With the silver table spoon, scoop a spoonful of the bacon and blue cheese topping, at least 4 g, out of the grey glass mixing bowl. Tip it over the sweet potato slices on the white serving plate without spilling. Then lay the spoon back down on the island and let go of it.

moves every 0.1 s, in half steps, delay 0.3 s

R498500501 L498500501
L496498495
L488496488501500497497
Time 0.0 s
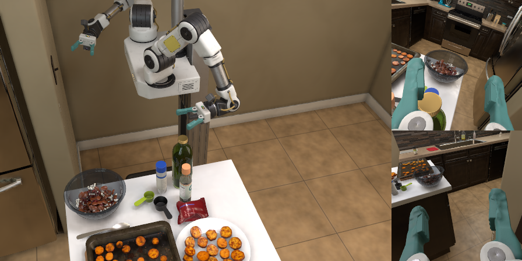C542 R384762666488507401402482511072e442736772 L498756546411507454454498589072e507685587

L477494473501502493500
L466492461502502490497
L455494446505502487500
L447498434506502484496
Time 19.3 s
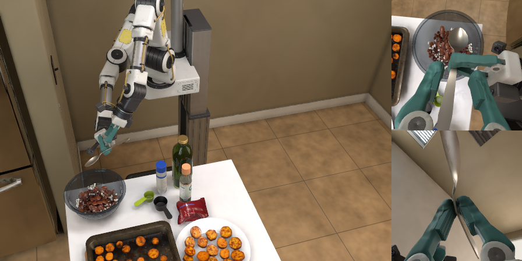C542 R430774521519477405550586489001e426756644 L433763526451582470481523595030e468670602

L506520499
L505512502
hold
hold
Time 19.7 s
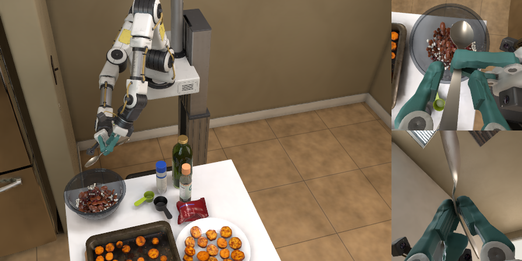C542 R430774521519477405550586489001e426756644 L434772524451582471481523595030e466672595

L502498504
L502498504500500500470
hold
hold
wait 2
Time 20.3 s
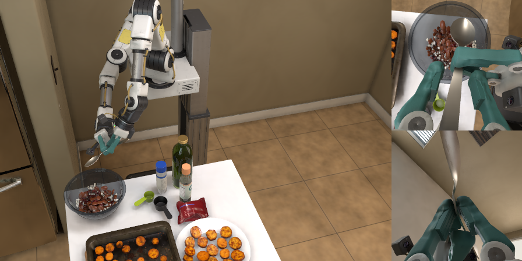C542 R430774521519477405550586489001e426756644 L434773524452582470481523595030e466673593

hold
hold
hold
L502498504500500504500
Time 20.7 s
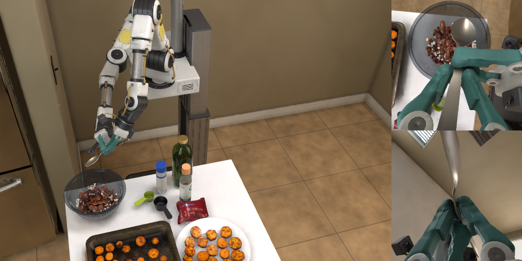C542 R430774521519477405550586489001e426756644 L434773524452582470481523595010e466673593

L499496503498502514500
L499496503497506521500
L499494503496506524500
L499496503496504520500
L499496503
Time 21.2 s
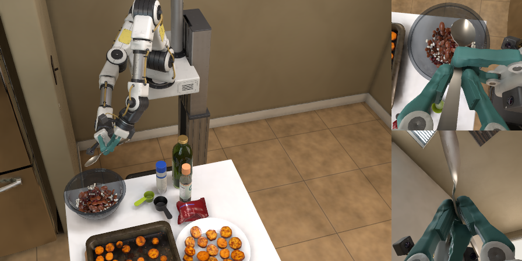C542 R430774521519477405550586489001e426756644 L434773524448580471481523595010e466673593

hold
hold
R503498505500500500524
hold
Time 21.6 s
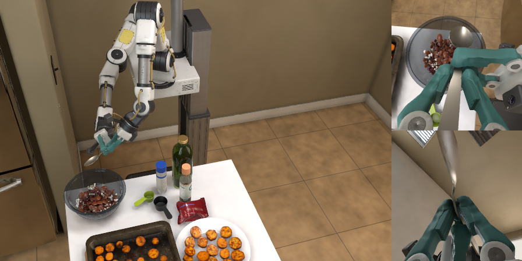C542 R430774521519477405550586489001e426756644 L434773524438573470481522596010e468674590

hold
hold
hold
hold
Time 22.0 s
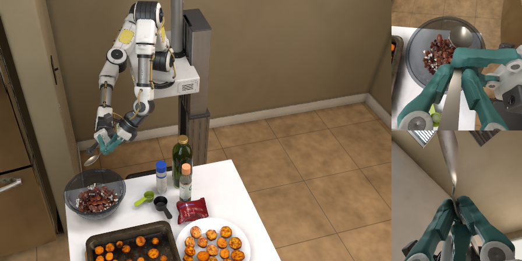C542 R430774521519477405550586489003e426756644 L433773524438573470481522596010e468674590

R500498509
R499500521
R495504537
R491508557
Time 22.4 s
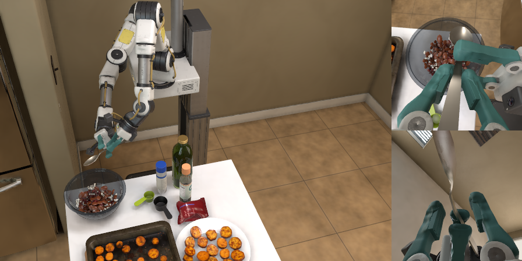C542 R430774521519477405550586489030e426756644 L433773524438573470481522595010e468674590

R487512572 L501502502497498499500
R486510584 L504508498495496494500
R488508592 L505522496490492487500
R486506597 L506534489485486478500
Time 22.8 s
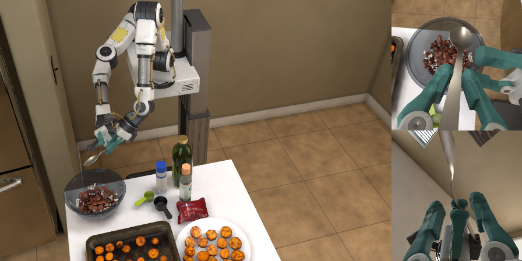C542 R429776529518477404550586489030e415757649 L433773524438573470481523595010e468674590

R486504588 L506538489485484476500
R489502567 L506532493488486479500
R494502549 L506530499493488485500e469510490
R495502542 L508538503499490487500e428520496
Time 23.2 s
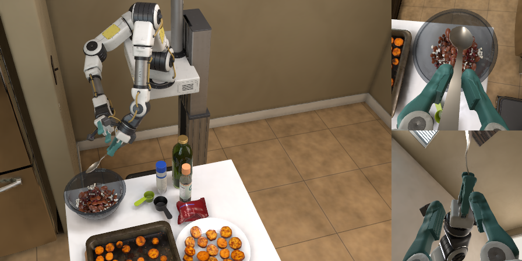C542 R425777547518477404550586489030e399760665 L434778522448576461477532592010e466675589

R494502545 L505528497494490487500e383530515
R488502561 L500524487486488480500e361544529
R483504583 L500530480479484474500e356564536
R483506596 L502546481479486470500e368582533
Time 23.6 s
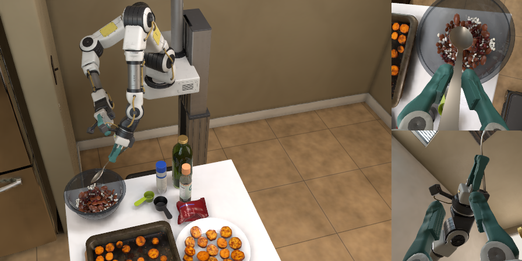C542 R424778556519477404550586489030e393761675 L435786521459580455474537589010e459677587

R484504598e475482578 L504550485484494470500e391590526
R487504594 L506554489488504470500e414588520
R488504587 L507552492494514472500e432584514
R489504571 L503550497497518475500e446582512
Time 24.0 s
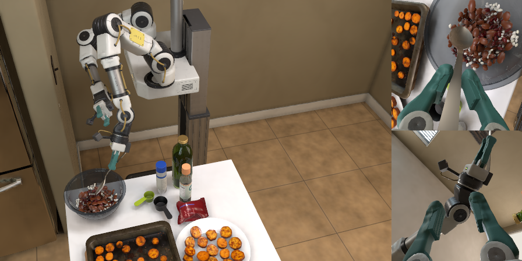C542 R420779572518477404550586489030e388760688 L435793517478579443474552582010e432689592

R491502553 L498546501498516481500e454580515
R496502530 L492542506498510490500e460574523
L487532510e467564529
L480522514498500501500e474550534
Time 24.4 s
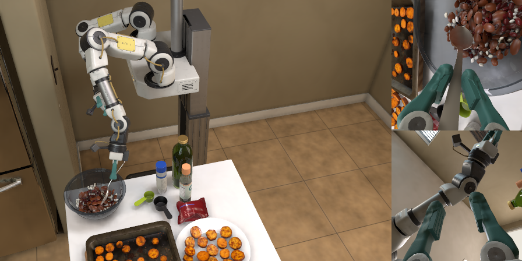C542 R417780588519477404550586489030e384756703 L435804515488580442492558581010e418705595

L474514516498496505500e481534535
L470508516500490513500e488524530
L470504516502484519500e490516527
L473502513505480524500e494508516
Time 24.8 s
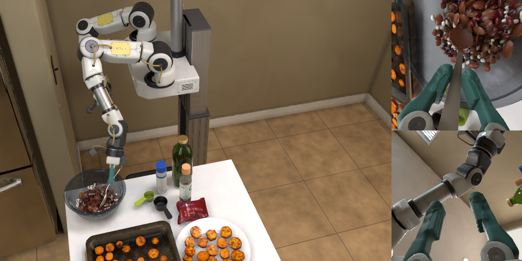C542 R417780590519477405550586489030e384755705 L432810516488580441495559580010e411718600

L476502509508476527500e501494502
L481504507509474529500e507484486
L486502504511474528500e512472474
L490500502511476528500
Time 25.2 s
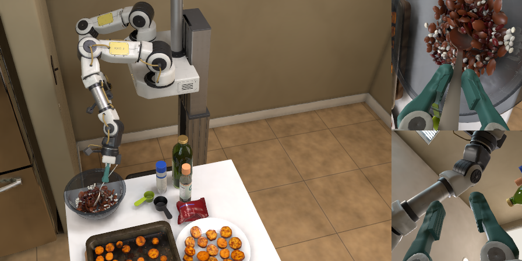C542 R417780590519477405550586489030e384755705 L426811519484579440478556580010e408722606

L489500501513476527500
L489498501512476530500
L491498500512474530500
L495498498512476530500
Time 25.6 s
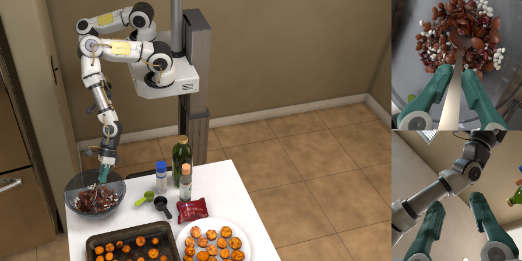C542 R417781590519477405550586489030e384755705 L423812519480580443454544577010e410718602

L494498496512476530500
L494496496510478531500
L494494496508478532500
L496492495506478532500
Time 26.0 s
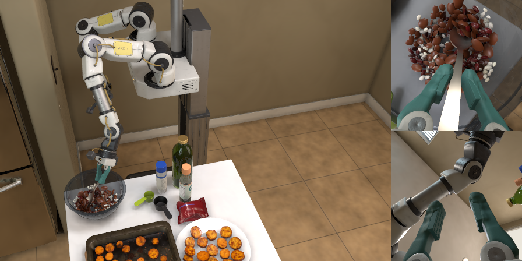C542 R417780590519477405550586489030e384755705 L421813519473579445434526570010e414713596

L497490495504480533500
L498490496501482535500
L499490498494486534500
L502492499486490531500
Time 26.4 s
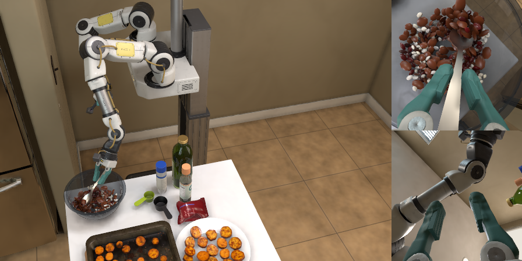C542 R417780590519477405550586489030e384755705 L420812517465576445420506559010e417711591

L503492501479494530500e496532486
L505492502473498528500
L506488504470500525500
L508482503467500520500
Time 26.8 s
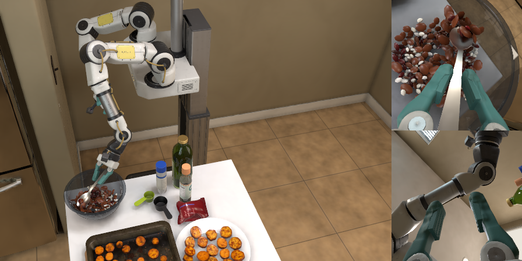C542 R417780590519477405550586489030e384755705 L419810516454563438415490552010e418713588

L508478503467500515500
L508470503467500511500
L508466503470500507500
L505468502476500505500
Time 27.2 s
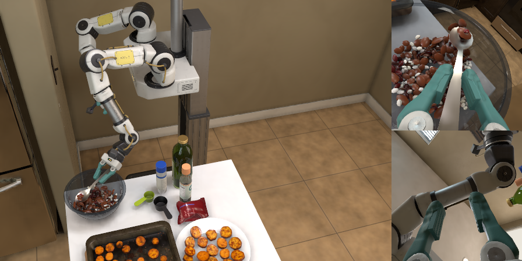C542 R417780590519477405550586489030e384755705 L420808516446541426417488554010e416721585

L504476500481500502500
L503486501
hold
L502496504
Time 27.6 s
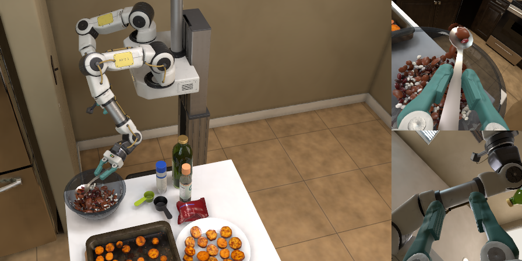C542 R417780590519477405550586489030e384755705 L421802516445524420417495556010e415725586

hold
hold
L504494505505502496500
L508488507509502491500
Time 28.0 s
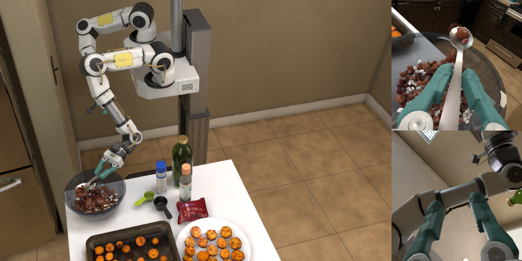C542 R417780590519477405550586489030e384755705 L422801516445522420417496556010e415725586

L512482512517502485500
L516476515526502481500
L518474516531502477500e515424522
L518472516530502475500
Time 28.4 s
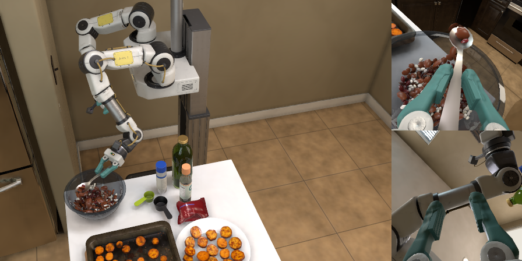C542 R417781590519477405550586489030e384755705 L422800517445528421418497557010e415723587

L517474514530504475500
L515474513531504477500
L514476511531502477500
L512476512532502474500
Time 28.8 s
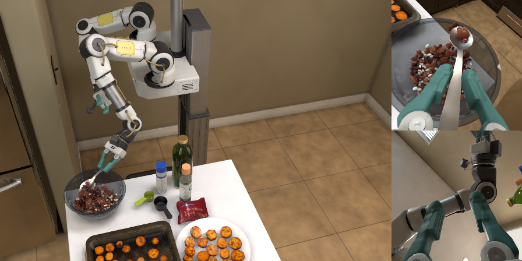C542 R417780590519477405550586489030e384755705 L426796520450552431418498557010e417710592

L511478510530504475500
L510478508531504477500
L511478504531502477500
L508478503530504475500
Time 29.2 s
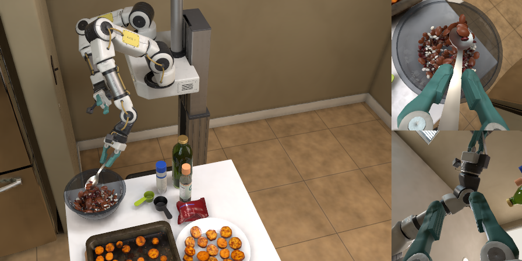C542 R417780590519477405550586489030e384755705 L428791522460574446419499559010e423696596

L507482501530504475500
L507484501530504475500
L506488504530502475500
L507494506530502475500
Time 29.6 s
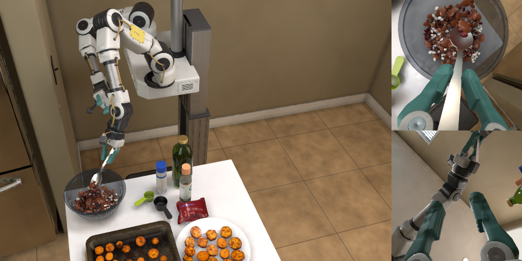C542 R417780590519477405550586489030e384755705 L430787522472589464420499561010e432687596

L508512507528502476500
L509530509527502478500
L508546507523500483500
L505552506516500488500
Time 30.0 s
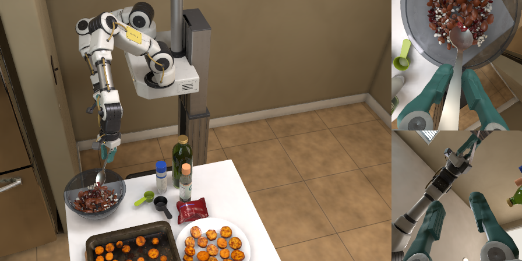C542 R417780590519477405550586489030e384755705 L431786522488598484421500562010e427691596

L502552504510500493500
L497546497505500496500
L491538491
L486530484
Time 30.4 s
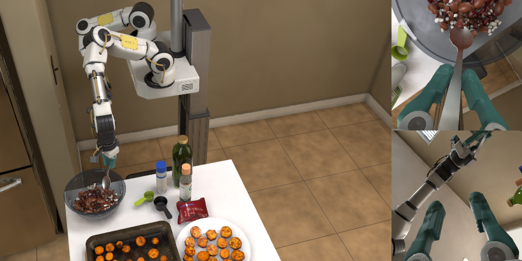C542 R417781590519477405550586489030e384755705 L432796523499600499422500562010e422702591

L481520478
L476512472496500502500
L475504470494500505500
L476502472491500509500
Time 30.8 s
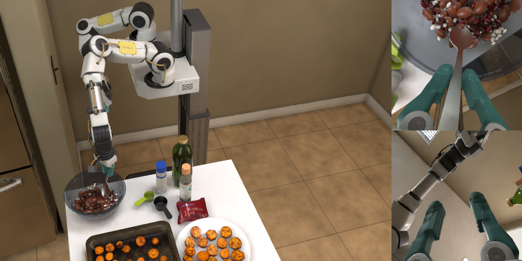C542 R417780590519477405550586489030e384755705 L429804521501600501422500562010e420709586

L482500475485502511500
L486500480479504512500
L495492489476512509500
L504484498476520505500
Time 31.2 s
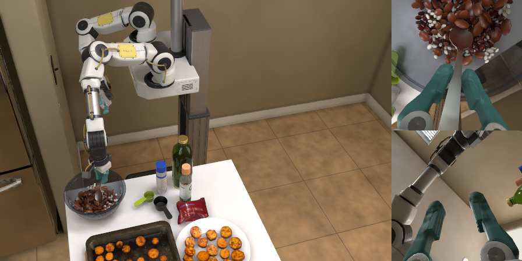C542 R417781590519477405550586489030e384755705 L424805514497600497422500562010e420712583

L510478502476528500500
L512476503477530498500
L515476504477532498500
L515480504476532496500
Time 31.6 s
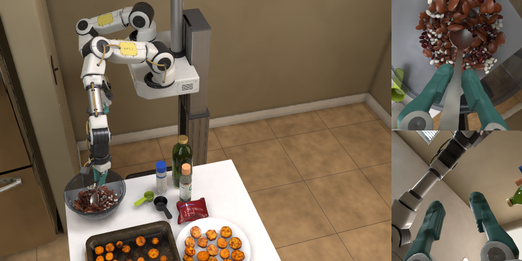C542 R417780590519477405550586489030e384755705 L424804512491598482428506569010e421708585

L516488501477532493500
L516496501476532491500
L516502501476530491500
L517506503477530489500
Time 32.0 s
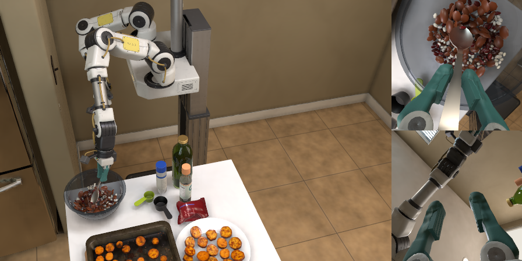C542 R417780590519477405550586489030e384755705 L426800512488594468445520581010e425701587

L519510502476530487500
L520512504476530487500
L517512503476530487500
L516510501476530487500e439566535
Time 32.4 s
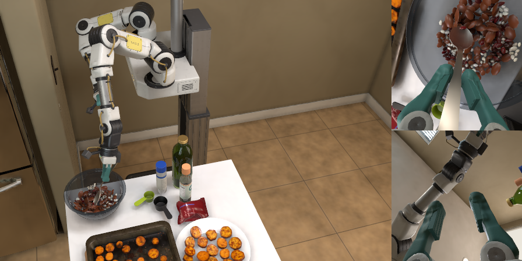C542 R417780590519477405550586489030e384755705 L429801512486589456465537586010e429696586

L513514499477526489500e436582538
L507520501478524490500e443592538
L500528504482520491500e453592537
L491530509486514493500e463586539
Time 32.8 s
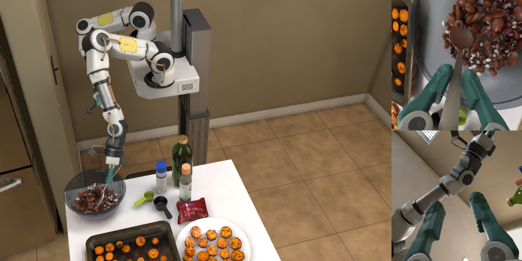C542 R417780590519477405550586489030e384755705 L432804512484583446487553584010e421704590

L483524515490508498500e472572544
L476516520492504502500e478556548
L473510523495498504500e483542550
L472504524497496508500e489534547
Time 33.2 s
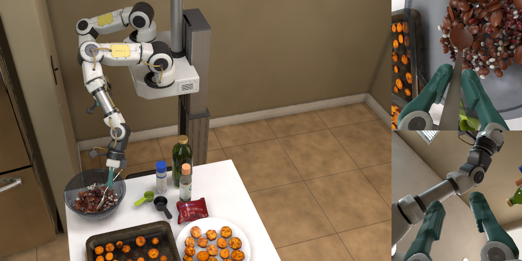C542 R417780590519477405550586489030e384755705 L432810512481577439500562578010e411722598

L472502524501492513500e492522544
L475500523505488515500e496512530
L479498516509484520500e500490509
L484498514513480523500
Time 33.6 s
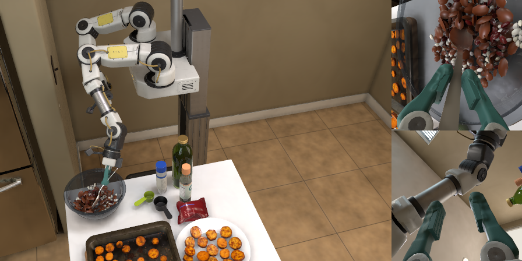C542 R417781590519477405550586489030e384756705 L425812517479574436495564576010e407732610

L487496510515476524500
L490496511516474526500
L491496509517476527500
L493496508515476528500
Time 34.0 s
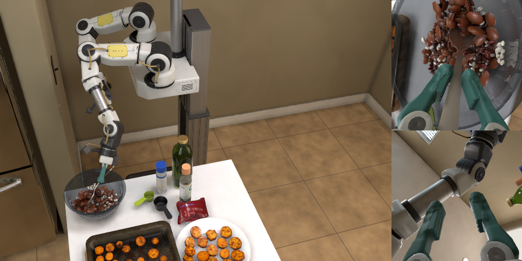C542 R417780590519477405550586489030e384755705 L422812519477575439479558579010e407730611

L494496507515476528500
L496496506515476528500
L498496505515478528500
L497496503515478528500
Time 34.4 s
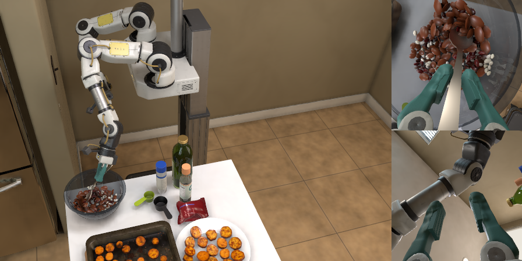C542 R417780590519477405550586489030e384756705 L420812520473577443455543579010e409722606

L499494503513478529500
L499494503512478530500
L502496504506480532500
L503498501503484534500
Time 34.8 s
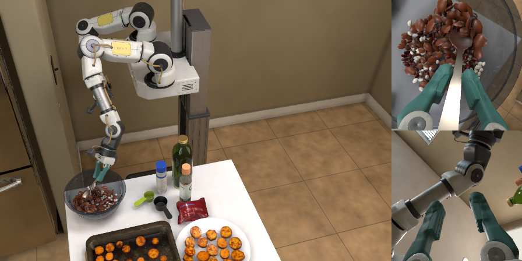C542 R417780590519477405550586489030e384756705 L419811521467577446436523573010e411717600

L504496500499486536500
L504496498497486537500e509512467
L504494498491490533500
L505490497485492529500
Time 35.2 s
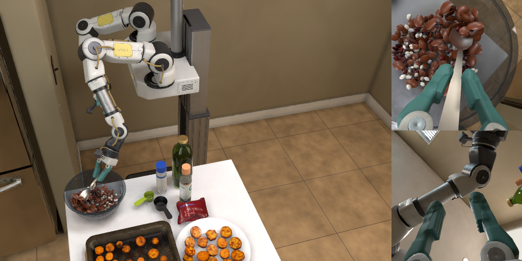C542 R417780590519477405550586489030e384756705 L419811521457571444424504565010e414715595

L507488497480496527500
L508484494476498524500
L507480492474500519500
L507474492473500517500
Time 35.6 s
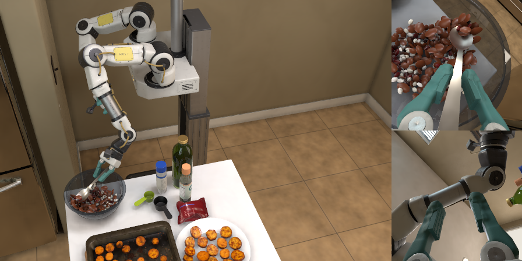C542 R417781590519477405550586489030e384755705 L419810520447556436420491559010e415719590

L507468492472502515500
L508468494473502513500
L506476495481500507500
hold
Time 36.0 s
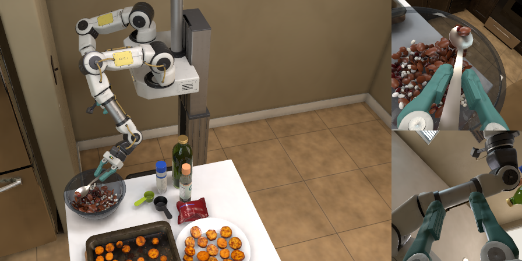C542 R417780590519477405550586489030e384755705 L421806518441536428421491561010e415725587

hold
hold
L502498504
hold
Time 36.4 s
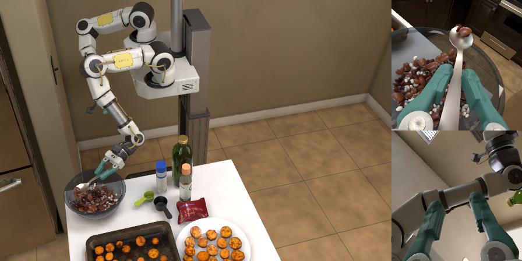C542 R417780590519477405550586489030e384755705 L421803517439526425422495562010e415727586

L501494502496500502500
L502488499491500504500
L502488499
L503492501
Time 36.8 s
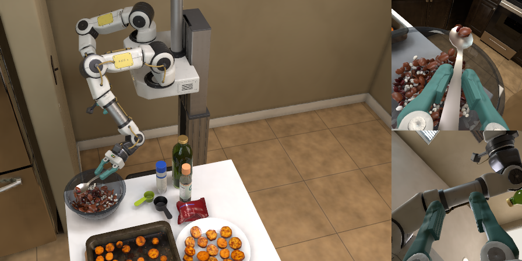C542 R417780590519477405550586489030e384755705 L421803517439526425422495562010e415727586

L503496503498500501500
hold
hold
L506496504502502495500
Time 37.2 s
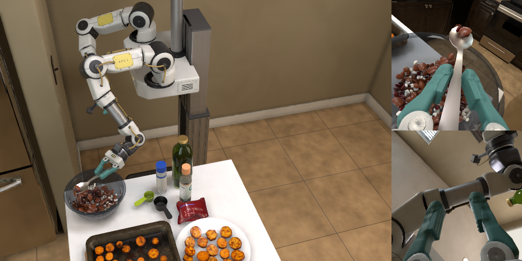C542 R417780590519477405550586489030e384755705 L422801516439522424422496562010e415728586

L512494503505504487500
L520490504507506477500
L525488506510506469500e497474517
L529488506511506466500e499472516
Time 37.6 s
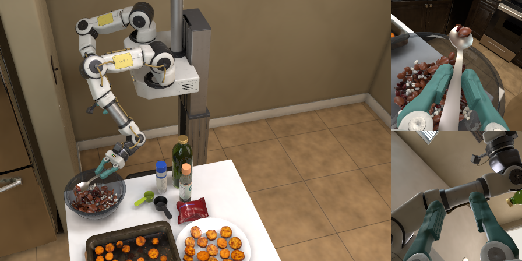C542 R417781590519477405550586489030e384755705 L422801517439524425422497563010e415728586

L529488506512508464500
L529488504512508464500
L527486505512508464500
L524488504512508464500
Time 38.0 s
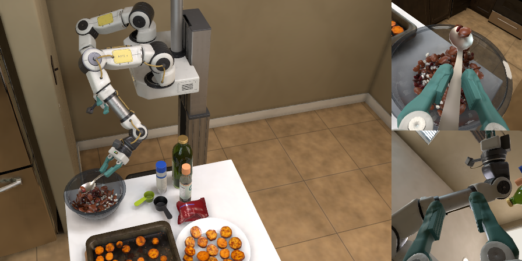C542 R417781590519477405550586489030e384755705 L427800517442542430426509566010e414723589

L522488505512508464500
L521490503512508464500
L521490503512508464500
L519492502512508464500
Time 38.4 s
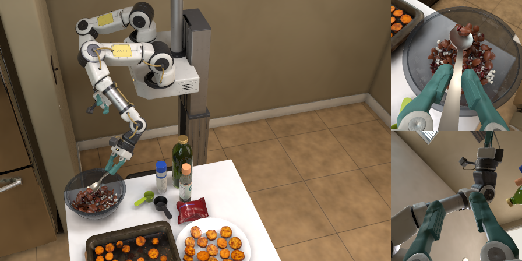C542 R417780590519477405550586489030e384755705 L432798518452562438434521572010e413719594

L515496504512508464500
L512506501511510466500
L508516498509512467500
L504528494509514472500
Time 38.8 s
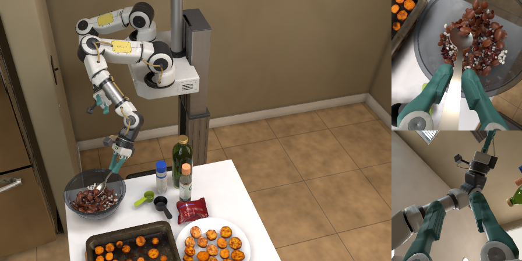C542 R417780590519477405550586489030e384755705 L436796518466577446445530578010e412716598

L499536494507512477500
L496538495505508487500
L497536497
L496530502500504496500
